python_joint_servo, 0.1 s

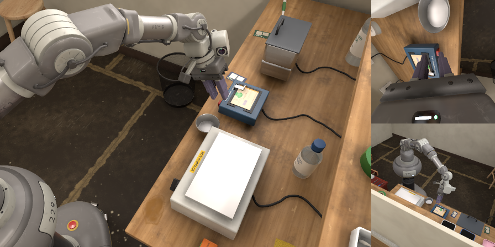R joints -15 59 10 58 -39 58 -6, 709 149 70, 31 -31 -90, -63 64 -44, 28. Torso joints 45. Camera 450 -373 715, 16 56 -81, 96 -30 -1
arm.servo_j([-0.261, 1.030, 0.176, 1.013, -0.677, 1.005, -0.098])
arm.gripper.move(0.028)
torso.move(0.045)

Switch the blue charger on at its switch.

arm.servo_j([-0.261, 1.058, 0.168, 1.013, -0.683, 0.979, -0.087])
